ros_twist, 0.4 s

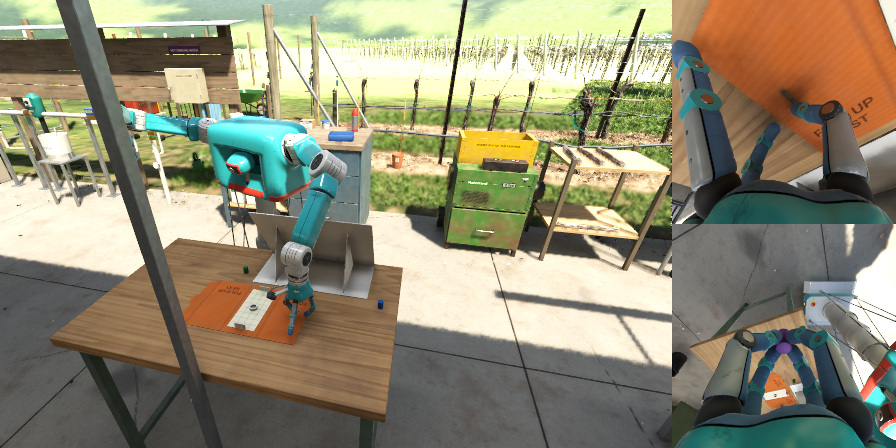R 437 -290 345, 0 0 -100, -71 71 0, 12, tips 0 -12 123, 12 0 123, 0 13 123, -14 0 123. L 446 576 24, 0 0 -100, 35 -94 0, 21, tips 0 19 122, 94 0 111, 0 -16 121, -93 0 111. Base. Camera 1036 1109 762, -73 -49 -48, -56 83 -1

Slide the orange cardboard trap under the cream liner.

right_twist: {linear: {x: 0.000, y: 0.000, z: 0.000}, angular: {x: 0.00, y: 0.00, z: 0.00}}
right_gripper: {position: 0.000}
right_thumb: {thumb_x: 0.000, thumb_y: 0.000, thumb_z: 0.000}
right_index: {index_x: 0.000, index_y: 0.000, index_z: 0.000}
right_middle: {middle_x: 0.000, middle_y: 0.000, middle_z: 0.000}
right_ring: {ring_x: 0.000, ring_y: 0.000, ring_z: 0.000}
left_twist: {linear: {x: 0.001, y: 0.001, z: -0.015}, angular: {x: 0.00, y: 0.00, z: 0.00}}
left_gripper: {position: 0.028}
left_thumb: {thumb_x: 0.000, thumb_y: 0.003, thumb_z: 0.002}
left_index: {index_x: 0.000, index_y: 0.000, index_z: 0.000}
left_middle: {middle_x: 0.000, middle_y: -0.009, middle_z: 0.003}
left_ring: {ring_x: -0.003, ring_y: 0.000, ring_z: -0.001}
cmd_vel: {linear: {x: 0.000, y: 0.000}, angular: {z: 0.000}}
